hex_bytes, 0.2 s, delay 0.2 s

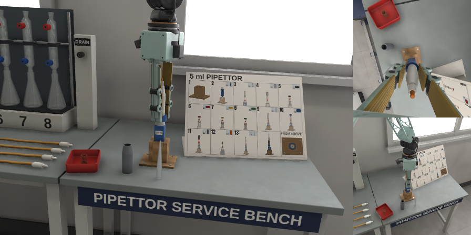R -36 264 929, 0 100 0, 43 0 90, 36. Base. Camera 430, 1 29 96, 100 -5 0

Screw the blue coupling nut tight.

7F68048017F9804BE8D90800800800
